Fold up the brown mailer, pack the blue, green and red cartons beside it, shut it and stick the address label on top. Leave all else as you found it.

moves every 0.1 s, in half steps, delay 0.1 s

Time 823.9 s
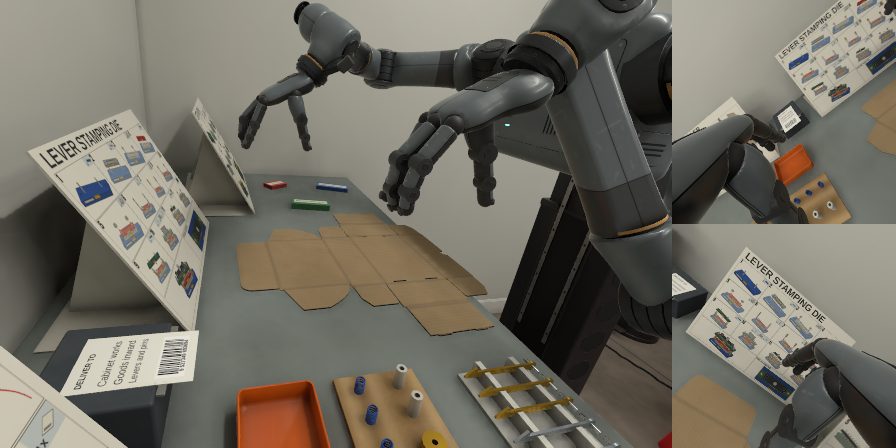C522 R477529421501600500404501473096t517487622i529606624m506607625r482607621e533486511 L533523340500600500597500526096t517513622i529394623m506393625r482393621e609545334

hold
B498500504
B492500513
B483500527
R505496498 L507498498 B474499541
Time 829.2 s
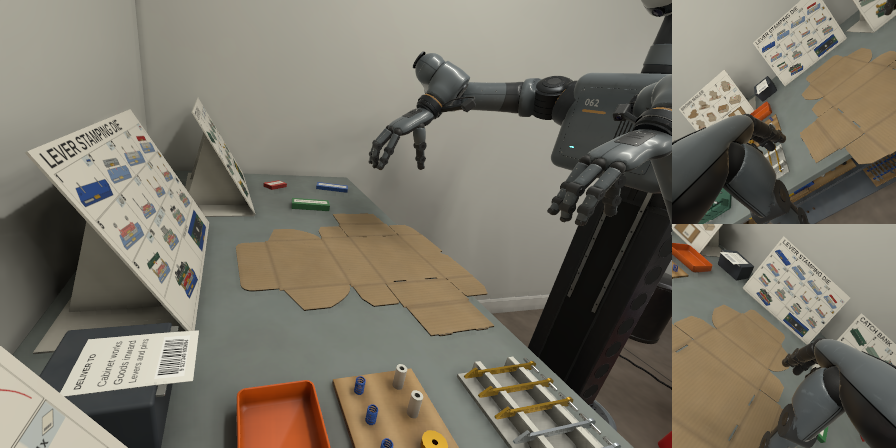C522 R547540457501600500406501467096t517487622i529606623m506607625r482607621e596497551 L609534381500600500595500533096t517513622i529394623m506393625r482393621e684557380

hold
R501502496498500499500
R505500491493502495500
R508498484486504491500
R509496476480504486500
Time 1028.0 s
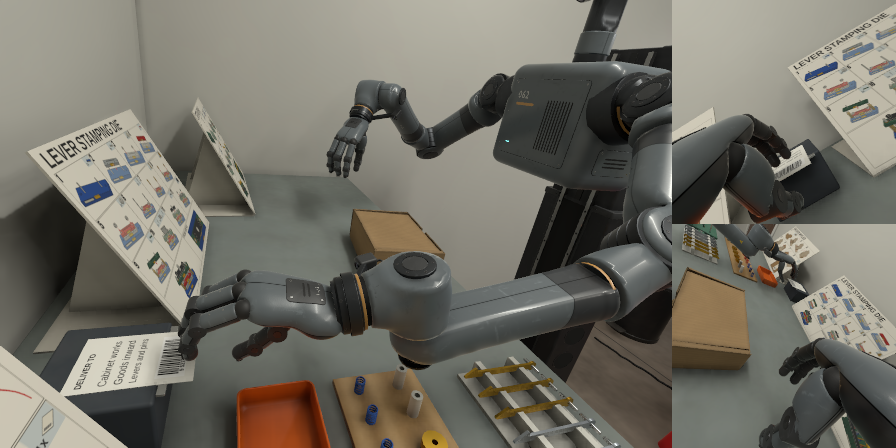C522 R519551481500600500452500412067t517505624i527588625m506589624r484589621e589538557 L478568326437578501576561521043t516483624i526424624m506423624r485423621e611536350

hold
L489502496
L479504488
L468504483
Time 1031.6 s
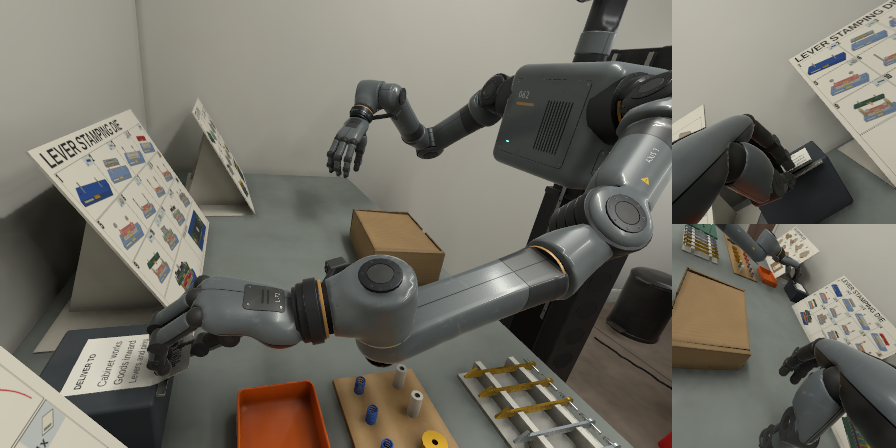C522 R519551481500600500452500412067t517505624i527588625m506589624r484589621e589538557 L468568322437577501576562521000t517460623i524444624m506442625r487443621e596533359

hold
L503498499
L504490501499500502500
L509476504497500514500t501495498i500506498
L513458505494500528500t501494498r500500501
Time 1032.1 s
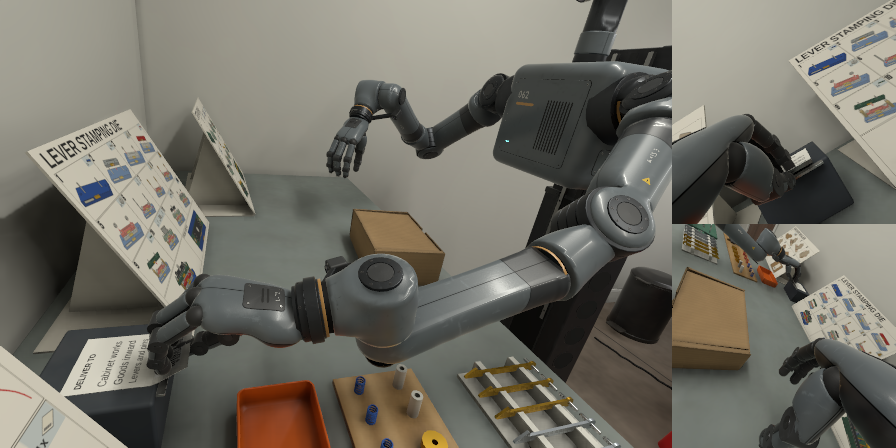C522 R518551481500600500452500412067t517505624i527588625m506589624r484589621e589538557 L468567322435576500575563520000t517459623i524445624m506443625r487444620e598535358

L513436511489498541500r500499500
L512424520486498548500
L533436530489500539500r500501500
L558448544493502523500r500499500
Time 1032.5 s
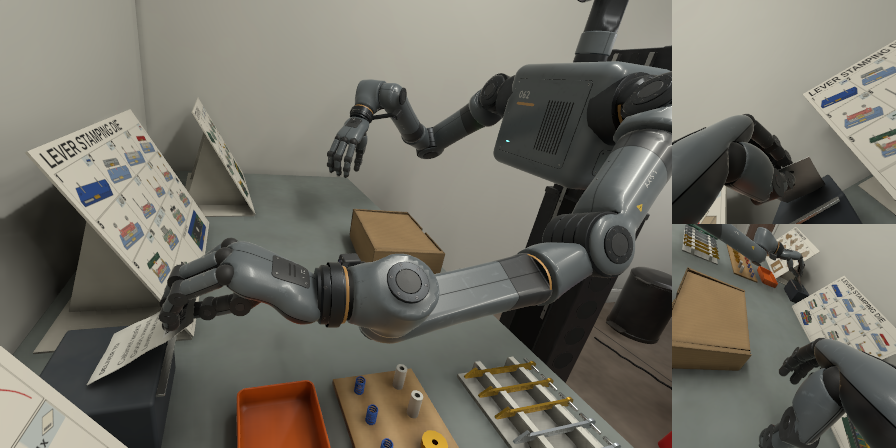C522 R518551481500600500452500412067t517505624i527588625m506589624r484589621e589538557 L471552326416554496553584514000t517459622i524446624m506444624r487443620e603546369

L586462554496504509500
L602472565499506502500r500501500
L606482569501506496500r500500501
L607484573502508494500
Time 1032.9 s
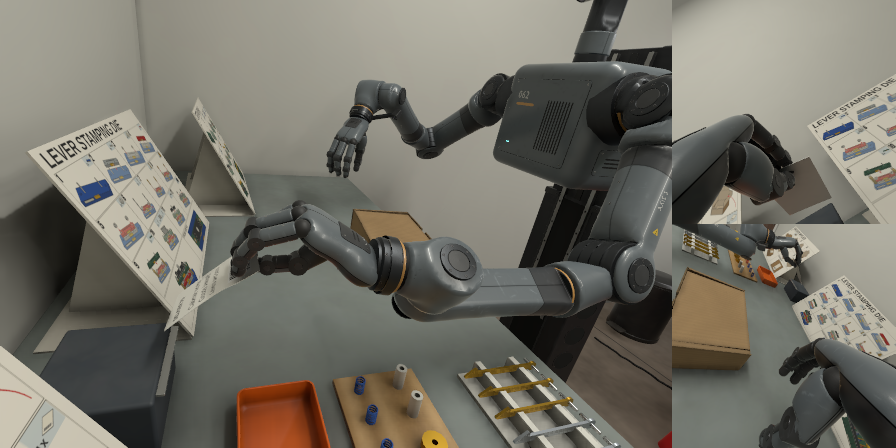C522 R519551481500600500452500412067t517505624i527588625m506589624r484589621e589538557 L489545339413550497549586511000t517459622i524446624m506444624r487444621e628556367

L606484575502510494500t500495499m500503499r500501500
L606484575501510496500
L605484572501508496500
L603484572500508494500
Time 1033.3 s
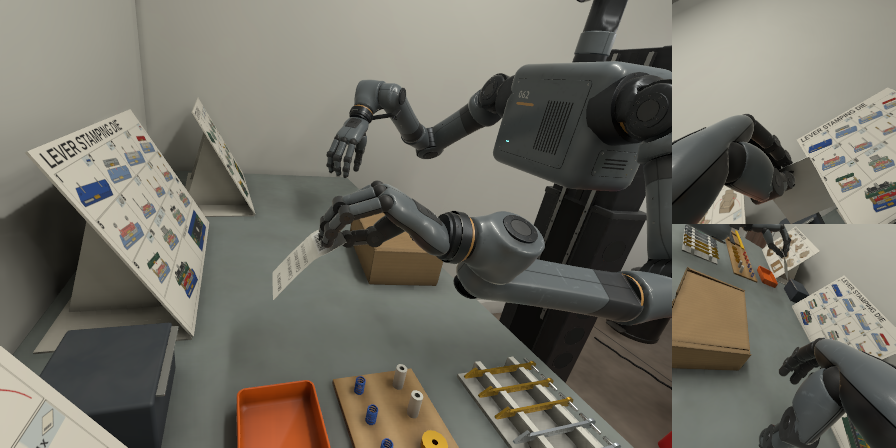C522 R518551481500600500452500412067t517505624i527588625m506589624r484589621e589538557 L512543355415553503553584509000t516459623i524446624m506444624r487444621e653555363

L592486563500508494500
L572490551501506496500e575472499
L542496529e543482499
Le515492499
